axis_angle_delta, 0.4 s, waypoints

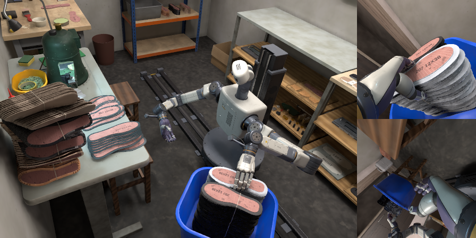R 519 -25 532, -3 95 31, 11 31 -94, 47, tips 15 16 124, 21 78 125, 4 77 125, -12 78 122, -27 80 110. L 413 499 667, 28 27 -92, -66 -65 -38, 87, tips 15 2 124, 21 -107 124, 4 -93 126, -13 -97 122, -28 -107 100. Base. Camera 1053 1052 1706, -36 -67 -65, -90 43 6

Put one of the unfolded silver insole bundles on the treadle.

right position: 0.0 0.0 0.0; gripper: 4.7; thumb: 0.0 0.0 0.0; index: 0.0 0.0 0.0; middle: 0.0 0.0 0.0; ring: 0.0 0.0 0.0
left position: 0.5 -0.2 5.6; rotation: -0.26 0.94 -0.21 1.4; gripper: 6.4; thumb: 0.2 -2.1 0.0; index: 0.0 0.8 0.3; middle: 0.0 0.5 0.0; ring: 0.0 0.2 0.1; little: 0.0 0.0 0.0
base: 0.0 0.0 0.0
